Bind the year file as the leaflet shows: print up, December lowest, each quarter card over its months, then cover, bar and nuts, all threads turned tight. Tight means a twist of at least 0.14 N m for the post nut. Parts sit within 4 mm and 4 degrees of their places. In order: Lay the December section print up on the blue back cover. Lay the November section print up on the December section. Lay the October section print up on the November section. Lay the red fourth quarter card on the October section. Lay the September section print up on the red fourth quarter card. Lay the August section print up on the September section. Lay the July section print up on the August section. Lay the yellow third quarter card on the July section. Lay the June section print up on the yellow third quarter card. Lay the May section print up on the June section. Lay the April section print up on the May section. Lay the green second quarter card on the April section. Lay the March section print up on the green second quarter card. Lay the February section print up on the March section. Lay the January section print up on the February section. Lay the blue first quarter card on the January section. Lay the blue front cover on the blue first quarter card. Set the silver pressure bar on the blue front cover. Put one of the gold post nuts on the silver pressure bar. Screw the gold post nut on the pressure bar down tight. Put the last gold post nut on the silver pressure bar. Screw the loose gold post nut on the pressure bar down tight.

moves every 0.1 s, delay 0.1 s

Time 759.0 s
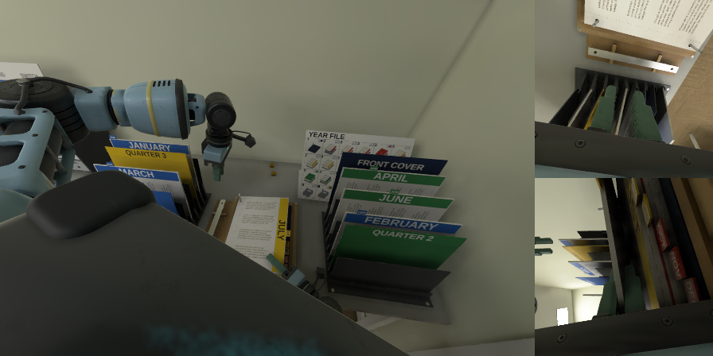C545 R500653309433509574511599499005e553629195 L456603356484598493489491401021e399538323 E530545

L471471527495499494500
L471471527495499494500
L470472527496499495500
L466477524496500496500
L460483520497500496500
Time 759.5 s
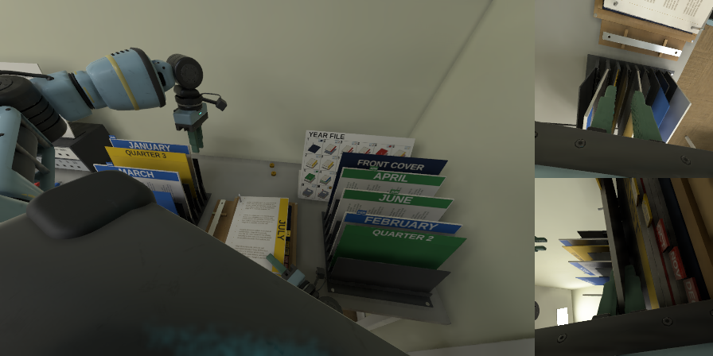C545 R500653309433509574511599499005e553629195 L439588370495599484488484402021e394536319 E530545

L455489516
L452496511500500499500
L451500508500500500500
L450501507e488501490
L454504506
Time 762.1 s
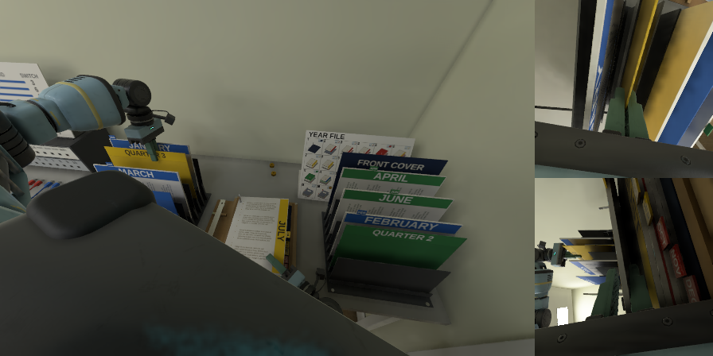C545 R501653307433508574511599499014e553629192 L400605373498598482488482402001e383543310 E530545

R506500474500499500503 L531482499
R506497473500499501500 L547486496e510492510
R507492475501500502514 L557490494e514491513
R507480481503500502500 L560493493e518493516
R507468489505499500500 L561495492500500499500e521492517
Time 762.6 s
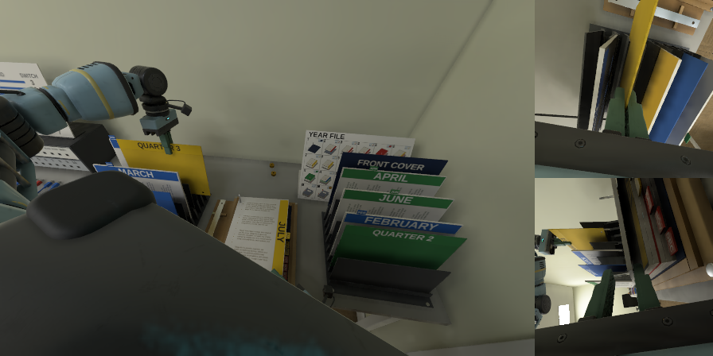C545 R504650294432507573510600500031e557628179 L423597372497598483488483402001e389539316 E530545

R509468500509499493500 L561497492
R510473509513500486500 L561499492
R510475513515500483500 L561500492
R510475513514499483500 L560500492e534493519
R511476513514500483500 L561500491e537492518
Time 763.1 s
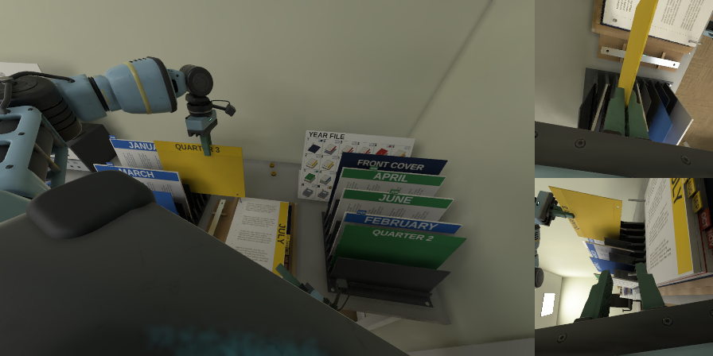C545 R509635296433505574530593521030e566627181 L456597369498599483488483402001e405536326 E530545

R512476513515500483500 L560500489500501500500e539494517
R511476512514499483500 L550499482501507502500e535494513
R511474513514499482500 L538496474503514505500e528492508
R510472513513498481500 L527494467504519508500e523490505
R509473512511496481500 L520495463504522509500e521490504
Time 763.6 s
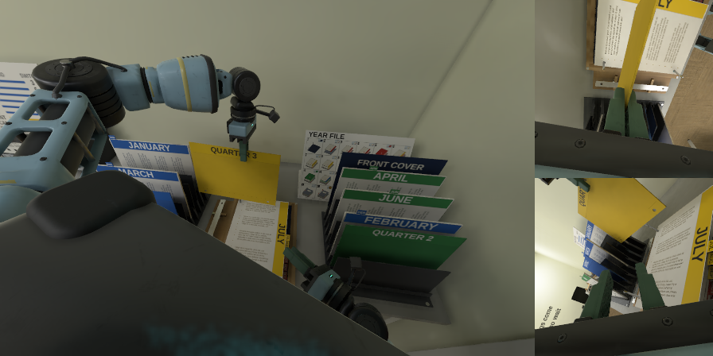C545 R515621303434507575557570544030e573626189 L483595359490599487475485404001e423532332 E530545

R508470512508494480500 L516494463504523509500e521489503
R506467513506491479500 L516494463504523509500e523488502
R505465513503489478500 L514495466504521509500
R504466511500488478500 L513495472503518507500
R503467510498487478500 L509497480502512505500
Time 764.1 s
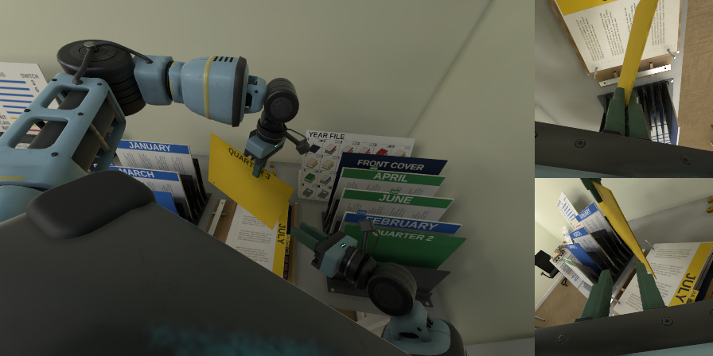C545 R519603310429526566570538561030e585619211 L492593340471596503441484420001e435526334 E530545

R502467510497487478500 L505498488501507503500
R499474510497489481500 L502499495500503502500
R495483511497491486500
R487498513498495492500 L500500499
R480510514
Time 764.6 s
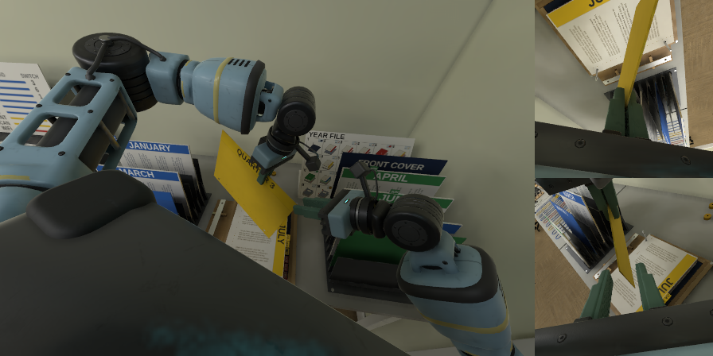C545 R518590316431552550566518573030e591604235 L495592336467594507435482426001e438525334 E530545

R477517514
R478517514500500500500
R482514512
R486510509500500500470
R493506505
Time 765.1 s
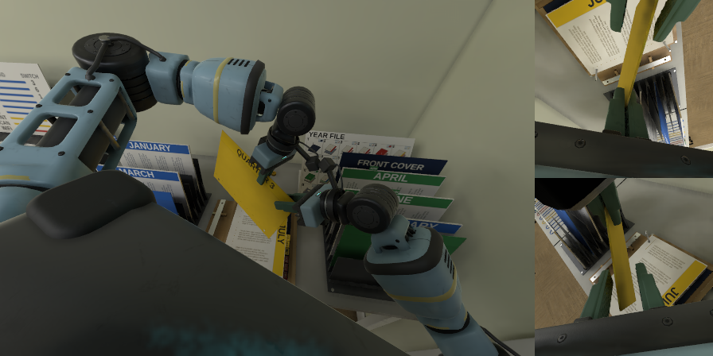C545 R507599323431554549566518573030e583605240 L495592336467594507435482426001e438525334 E530545

hold
R500500500
L500500499500501500500
hold
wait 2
L500500499500501500520
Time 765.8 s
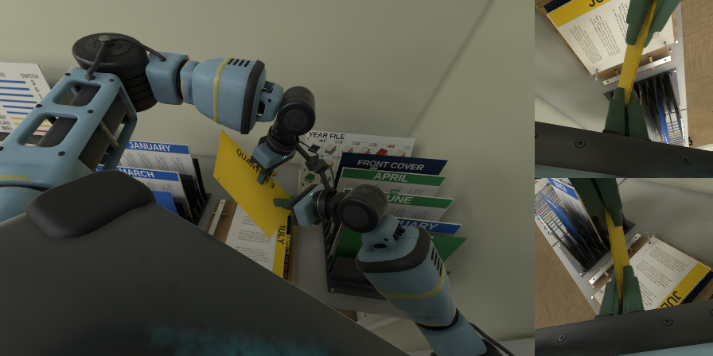C545 R505599324431554549566517573002e582605240 L495592336467594507435483426001e438525334 E530545

hold
hold
hold
R500502499 L501496500
R500506498 L504489499
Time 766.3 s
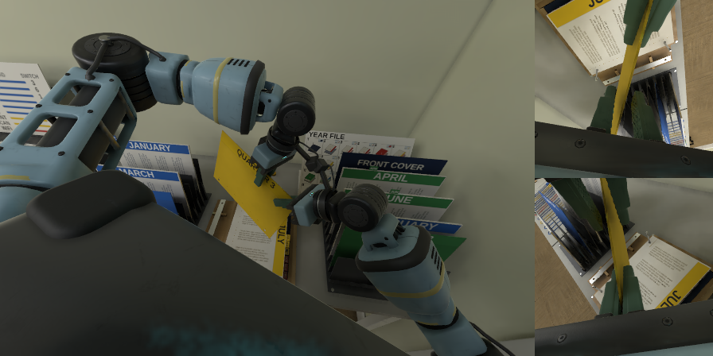C545 R505600324431554549566518573002e582605240 L495592336467594507435483426021e438525334 E530545

R500511498 L507480499
R499513498 L509473498
R499513497499501502500 L504476499501497500500
R499512496498502505500 L494489502502493500500e494491497
R498511495495504510500 L484502506503490499500
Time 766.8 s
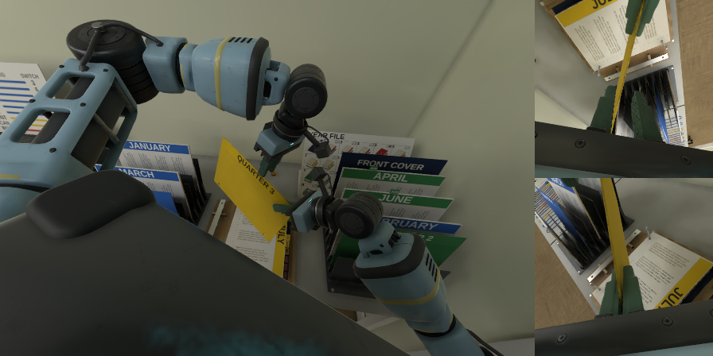C545 R505606322431553549566520572002e581609236 L497581335467594507437484424021e439520332 E530545

R497511494492507515500 L479510508503488499500
R497512493490508518500 L476515508503487499500
R498513492490509520500 L475516507503487499500
R498513493489509521500 L476516507504488498500
R498513492489509521500 L476516507504488498500
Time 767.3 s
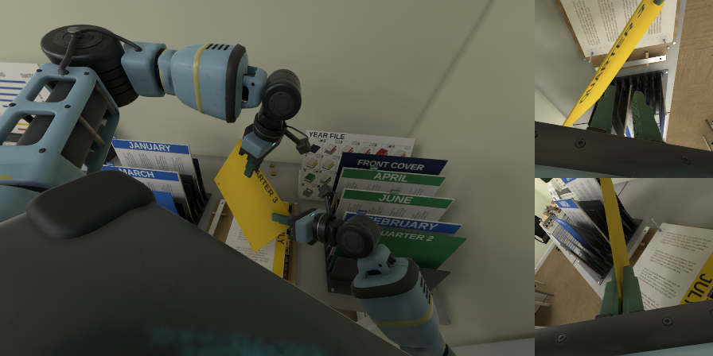C545 R504612319423539551564551557002e576618223 L485587339468595505455490411021e426524332 E530545

R498513492489509521500 L476517508503487499500
R499513493489509520500 L478518507503487499500
R498513493489509520500 L482522505503489499500e485508497
R499512493489510521500 L487526503503490499500
R499513493489509521500 L492529501502492499500
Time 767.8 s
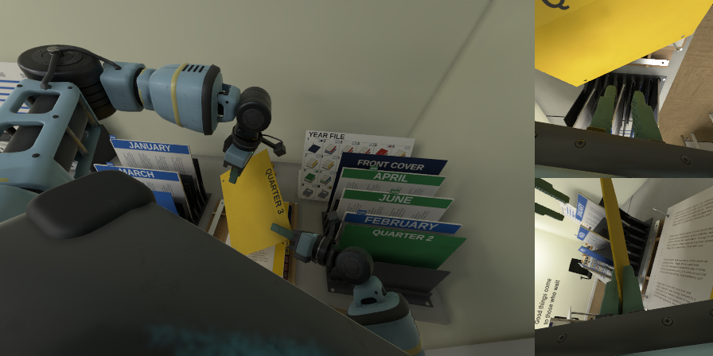C545 R503620315421520558545583533002e566625208 L474598342469595504476496403021e417530330 E530545

R499513493489509521500 L497531498502494499500
R499515493489509520500 L501531497501496499500
R499518492489509520500 L503532496501496499500
R498523493490508518500 L503529496501497500500e509510504
R496530494493506514500 L503523496501498500500e507507503
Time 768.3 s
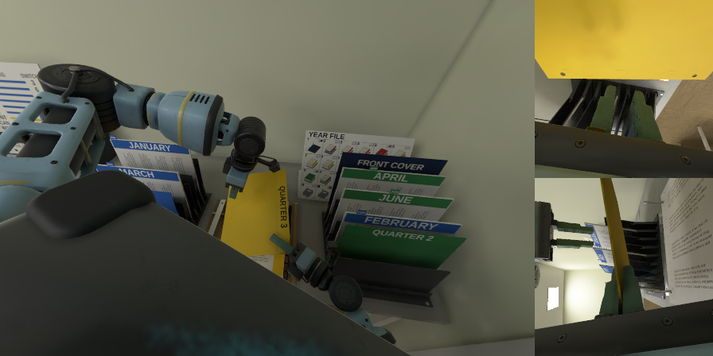C545 R503628311428504569513599508002e555628196 L473615341469595504487499401021e419537332 E530545

R495530495495504510500e487501491 L502514498e504505502
R496524496497503506500e495501496 L501507499500499500500
R498515497 L500501500
R500506499500500501500
hold
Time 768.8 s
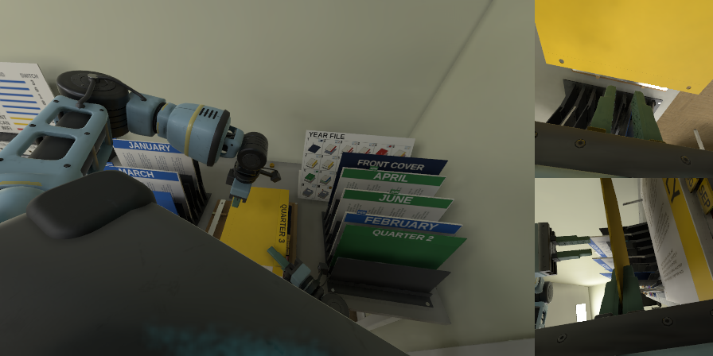C545 R501640309432500573500600500002e551629193 L473620340469595504488500401021e420539333 E530545

R500500500500500500500
R500499500
hold
hold
R499500500500501500500
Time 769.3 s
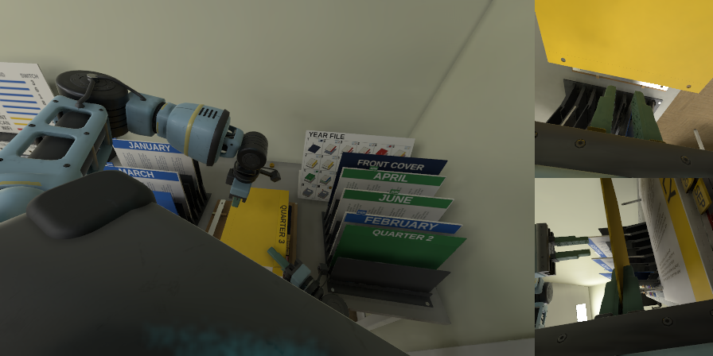C545 R501640309432500573500600500002e551629193 L473620340469595504488500401021e420539333 E530545

R499501500500502500500e502500499
R499504500e502500500
R500506500e499500501
R499506500e499500501
R500507500e501500501 L501499500500500499500
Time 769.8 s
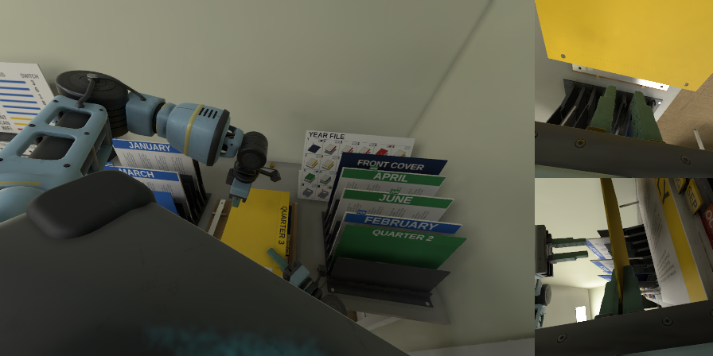C545 R501642309433500574500600500002e551629193 L473621340469595504488500401021e420539333 E530545

R500508500e500500501 L507497500499500498500
R500508500e499500501 L514495501498500497500
R500510500500500498500e501500502 L526490501498500495500
R500512500500500496500e503500502 L537486501497499493500
R500513500500500496500e503499502 L545482501496499491500
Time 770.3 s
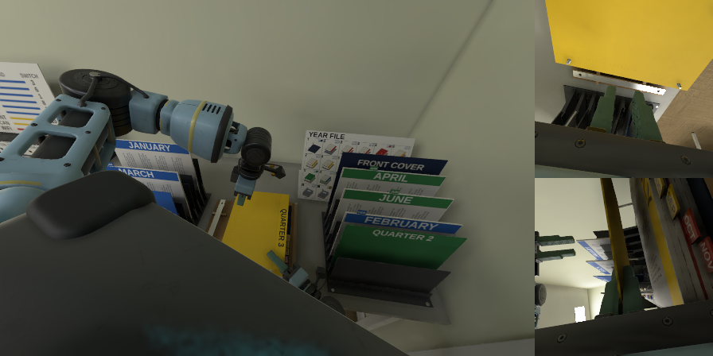C545 R501647309433502574502600500002e552629194 L482617341475597501489498401021e426537334 E530545

R501513500500500495500 L548482501495499490500
R500509500500500496500 L548481501495499490500
R499507500500500497500 L548482501495499490500
R499503500 L548481501495499490500e525497502
L549481501495499489500e526496501
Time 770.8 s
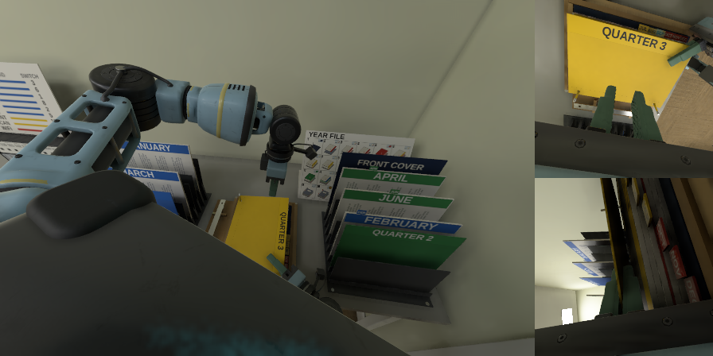C545 R501653309433507574510600499002e553629195 L508607342493599492490492401021e440536336 E530545

L549480502496499489500
L548480502496499490500
L549481501496499490500
L549481501496499490500
L549484500496499491500e534501495
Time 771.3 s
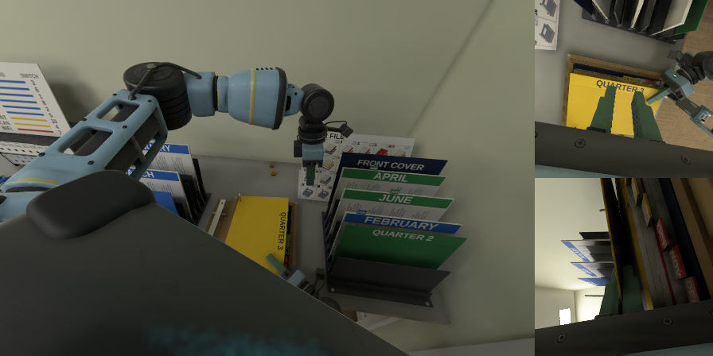C545 R500653309433507574510600499002e553629195 L535596343513598484489486402021e455536335 E530545

L549488499497500493500e538501492
L551493497498500495500e544503489
L549500495e546505485
L542507494e542507484
L533511493500500499500e533508485
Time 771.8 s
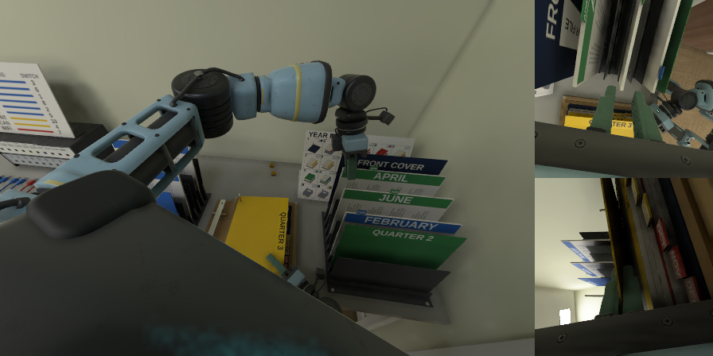C545 R500653309433508574510600499002e553629195 L561592342521596480488482402021e479538328 E530545

L519514495
L508512498
L501508500
hold
hold
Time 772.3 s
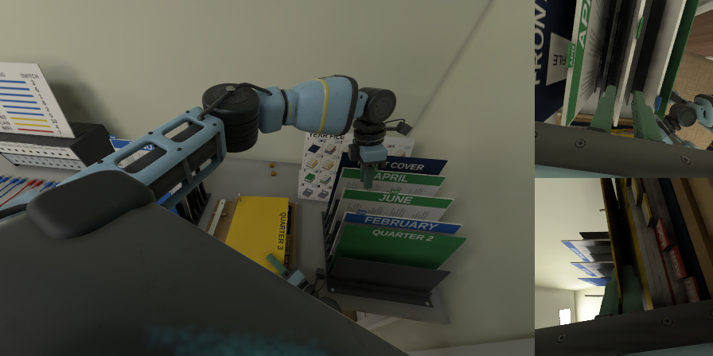C545 R501653309433508574510600499002e553629195 L568598340522596480488482402021e484542326 E530545

R500500500501500500512 L502507498
L504516497
L506524495
R501502500 L507528493
L506526494
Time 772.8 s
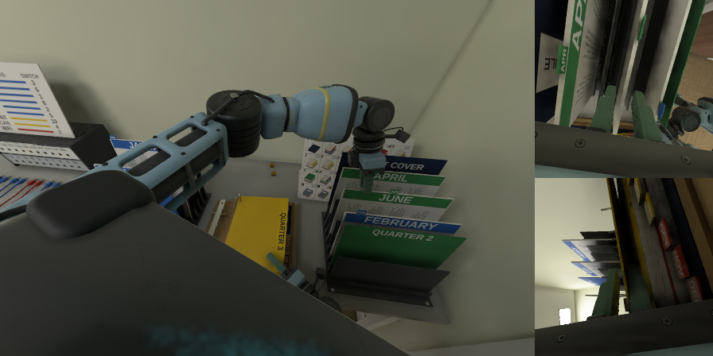C545 R500652309433507574510600499013e553629195 L570606338522596480488483402021e487547325 E530545

L504519497500499500478
L502510498
hold
hold
R501502499 L500499500
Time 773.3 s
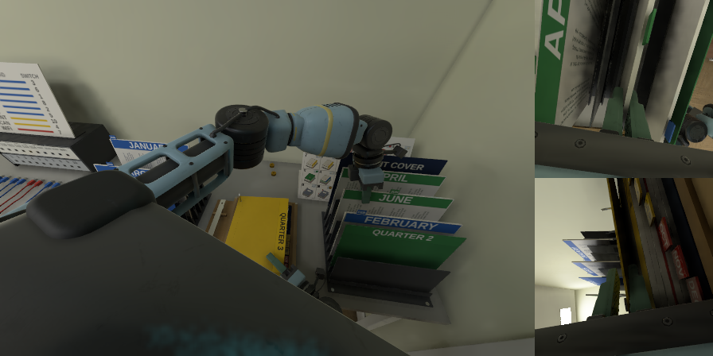C545 R500652309433507574509600500013e553629195 L572613337522596481489483402005e488550324 E530545

R502502492 L500493502
R504502484 L498485503
R506503476499500500500 L487478505e484484510
R507502471499500500505 L473477507500500499500e468481518
R507498470500500501500 L457477511e452483522
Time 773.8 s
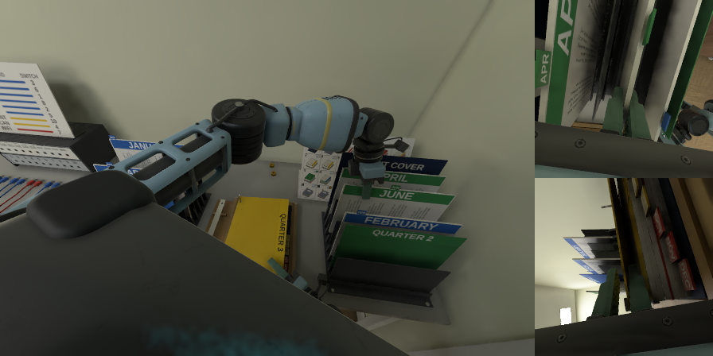C545 R502652302434507574509600499013e555629187 L567606338521596481489483402005e481544327 E530545

R506491472501499502515 L445479512e442485522
R506478481503499500500 L440482511e437488518
R507469491506499496500 L439486510500500500500e437491513
R508469502510500491500 L439490510e439494507
R510473510513501486500 L438495510e439497502
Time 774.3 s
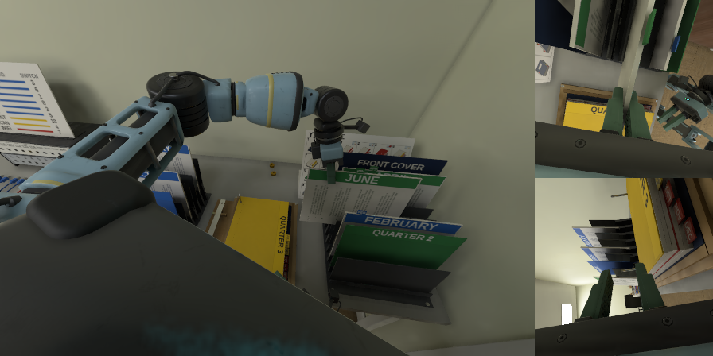C545 R506642292433505574513599506030e562627178 L538597343522596481489483402005e449538336 E530545

R509475513514501484500 L438498509e440499498
R509477512514501483500 L437500509e441501494
R509477512514501483500 L438500509500500500500e442502490
R510475512514501483500 L439498509501501500500e446502486
R510477512513501483500 L446496509501506502500e459501487
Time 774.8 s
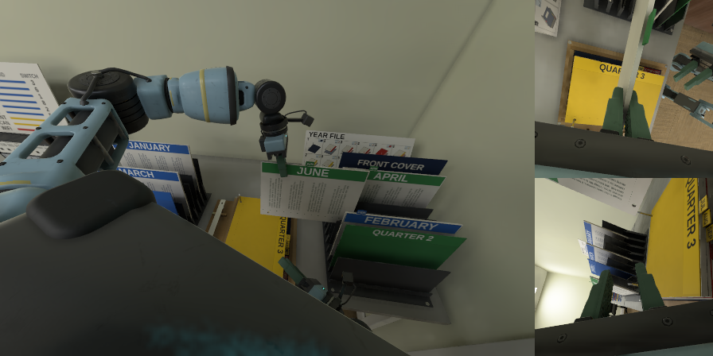C545 R511629299436505577542586530030e568627183 L504596347522596481488483402005e418539332 E530545

R510475513513500483500 L456490508502513505500e476496491
R509475512512499483500 L468488508504519508500e492493496
R509473512511497482500 L477485508505522509500e502491500
R508470512509494480500 L480482508505523509500e505490501
R507470512505491479500 L480485508504523509500e505491501
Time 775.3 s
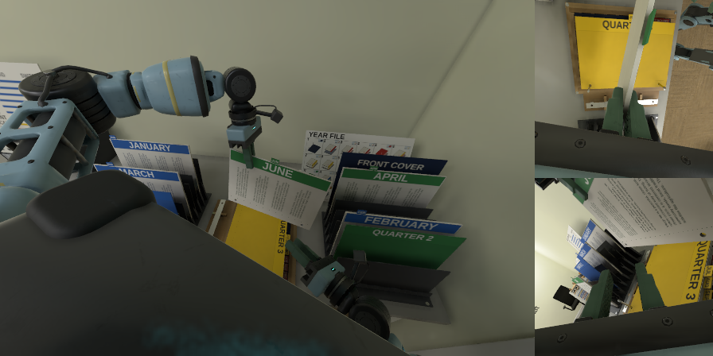C545 R516615306436509576566558548030e574626193 L484590351503598482461485409005e413535330 E530545

R506466513502489478500 L483484507504521508500
R505466512500487477500 L485486507504518507500
R504468511497486478500 L489491504502513505500
R503468510495485478500 L494494503501507503500
R501472509495486480500 L497497501500503501500
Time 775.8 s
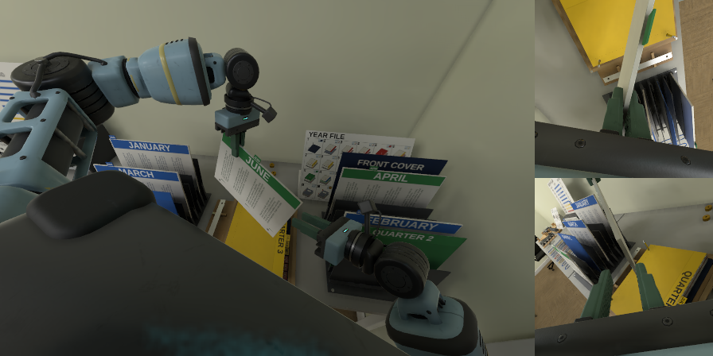C545 R519597312429537561570528565030e589613222 L476584354485598490436483425005e414531330 E530545

R498479510496489484500
R489496512498493490500 L500499500
R480510514
R477517515
R477517514
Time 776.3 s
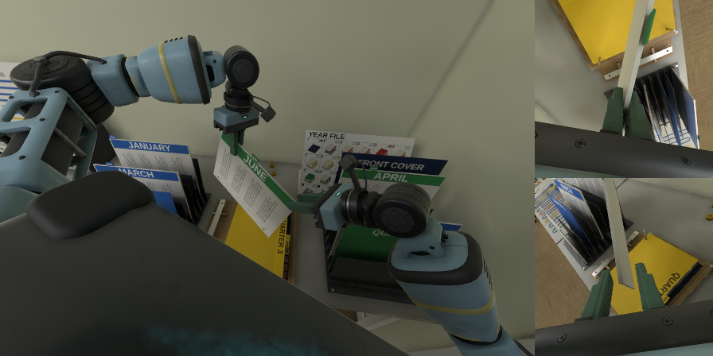C545 R513593319431554548565517574030e587604237 L476583355485598490435483426005e414531330 E530545

R480515512
R485511509500500500470
R492506505
hold
hold
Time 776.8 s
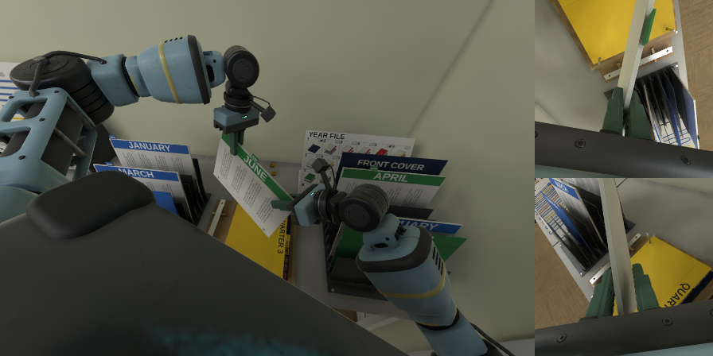C545 R505599324431554548565517574009e582605240 L476583354485598491435483426005e414531330 E530545

hold
hold
hold
hold
L500500500500501500516
hold
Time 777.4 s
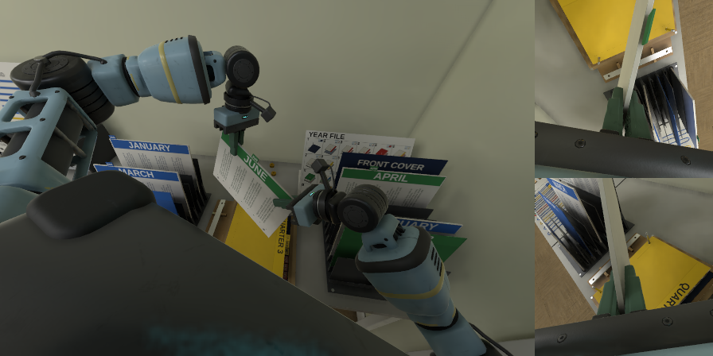C545 R505600323431554549566517573005e582605240 L476583354484598490435482426013e414531330 E530545

hold
hold
R500501500 L501497500
R500505499 L502490500
R499510498 L503480501
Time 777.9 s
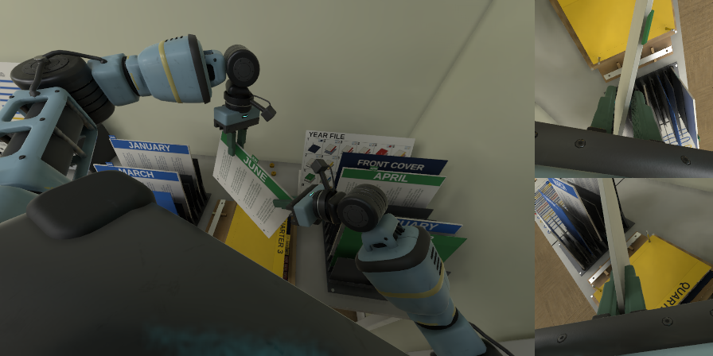C545 R505601323431554548565517574005e582606239 L476581355485598490434482427021e415531330 E530545

R499513497 L504472502
R499513497499501503500 L504476501502497501500
R499511497498503506500 L501491497503493502500
R499510495496505510500 L497506492504490503500
R498511493493506515500 L494519489506488503500e493503498
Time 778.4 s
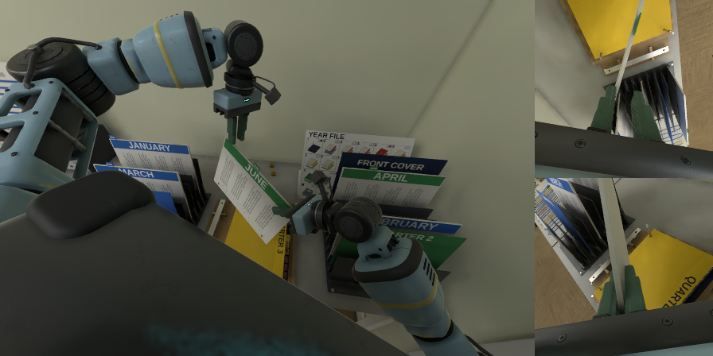C545 R505608322429551549567525570005e580611234 L477574354483598493442484421021e416528330 E530545

R497511493491508519500 L494525488506487503500e492504498
R497512492490509521500 L494526488506487503500
R498512492489509521500 L494526488506487504500
R498512493489509521500 L494525488506487504500
R498512492489509521500 L495526488506487503500
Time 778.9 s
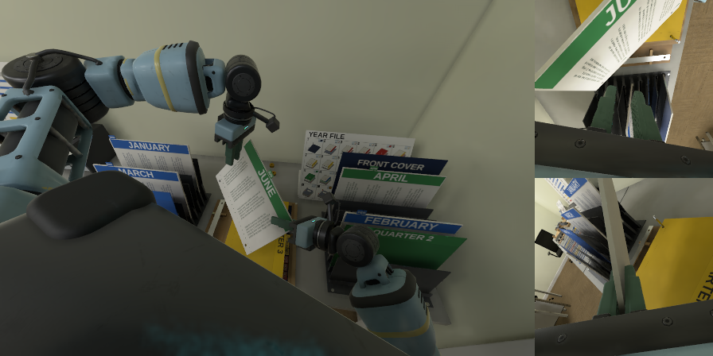C545 R504614318422533553560562550005e574620220 L474588347476597499464491407021e413531329 E530545

R498512492489509521500 L495527489505488503500
R498512493490509521500 L496527490504490502500
R498512493490509521500 L499529492504492502500e503507502
R499512493490509521500e477509474 L500530494503494502500e506507503
R499512493489509521500e476508474 L502530495502495501500
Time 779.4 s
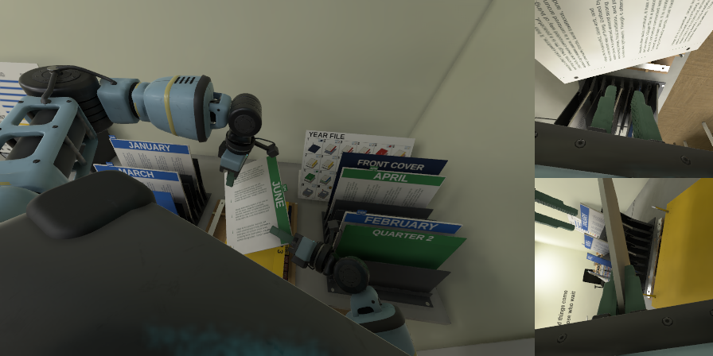C545 R503621314423514562536590525005e563627206 L472603343471596503481498402021e414536330 E530545

R499515492489509521500 L502532495501496501500
R498516493490509520500 L503531496501497500500
R497523493491508518500 L503528496501497500500
R496530493493506514500e487501486 L502522497501498500500
R496530495496504510500e494500492 L501514498501498500500
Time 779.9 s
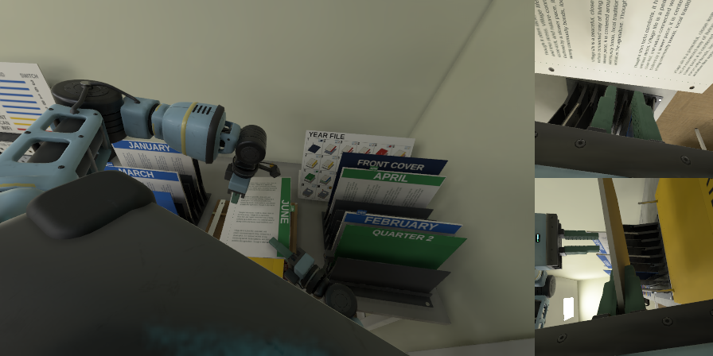C545 R502633310431501572505600503005e552629194 L473619340470595503487499401021e418543332 E530545

R497523496498502506500e497500497
R497514498499501503500e499500499
R499506499
hold
hold
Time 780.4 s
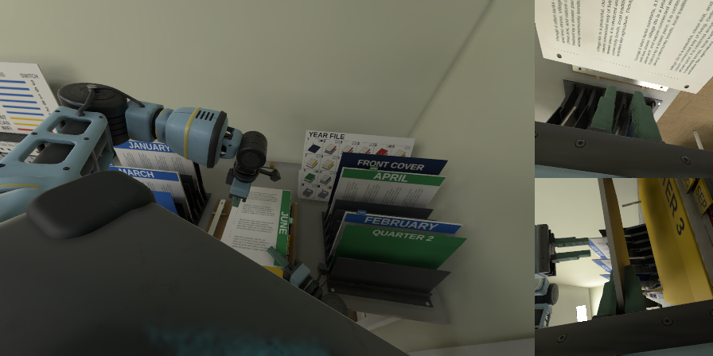C545 R501640309433500574500600500005e552629193 L473620340470595504489500401021e418543332 E530545

hold
R498499500
R497501499501499501500
R497503499
R499505500e502500502
R499507500501500500500e504500503
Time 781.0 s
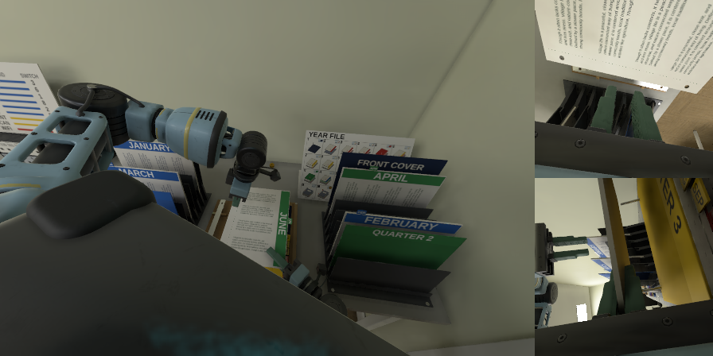C545 R500642309432499573499600500005e552629194 L473620340470595504489500401021e418543332 E530545

R500509500e503500502
R500509500501500499500 L495498498499500499500
R500512499501500498500 L488495495498500498500
R500513500501500497500 L476489490497500496500
R499515500500500496500 L467485486496500494500
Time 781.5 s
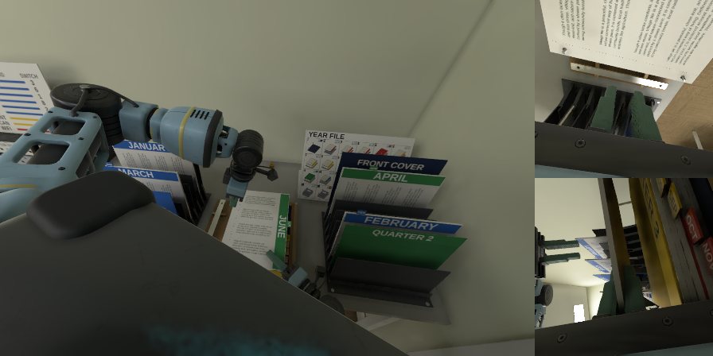C545 R500648309432501573502600500005e552629195 L470619338472596502488498401021e410543329 E530545

R500511500500500496500 L461482484495499493500
R500508499500500497500 L458481483494499492500
R500504500501500498500 L457481482493499492500
L458482482494499492500
L458482484494499493500
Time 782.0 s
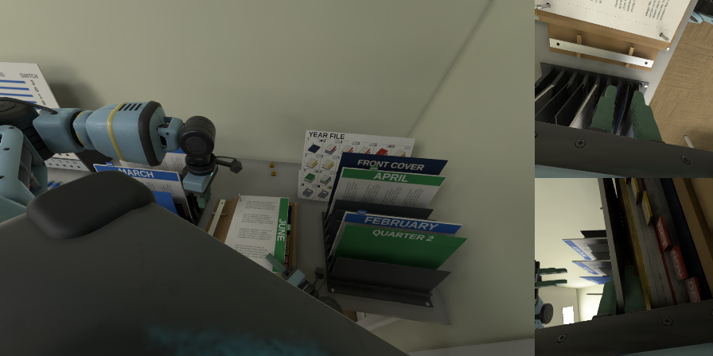C545 R500652309432506573508600499005e553629196 L448609329487599491489490401021e381544308 E530545

L456483486494500494500
L454487490496500495500
L452491495497499497500e476515453
L451496501e482515458
L451500505499500500500e488511465
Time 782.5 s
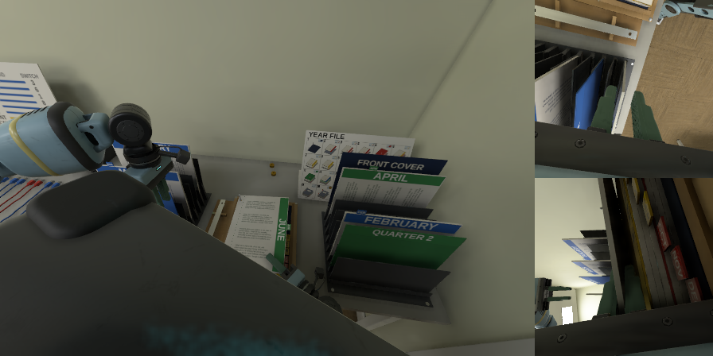C545 R500653310432506573508600499005e553629196 L424602323498599483489483402021e366552282 E530545

L450502506e490504468
L451502507e493498474
L457506505
L466511503
L480513502
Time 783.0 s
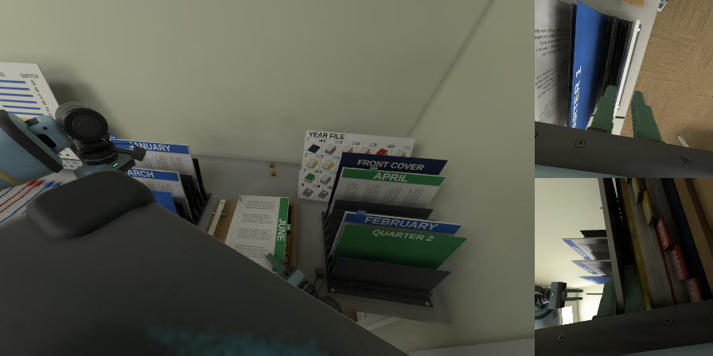C545 R500653309432506573508600499005e553629196 L398604325498598482488482402021e362552268 E530545

L492512500
L498507499
hold
L501500500
hold
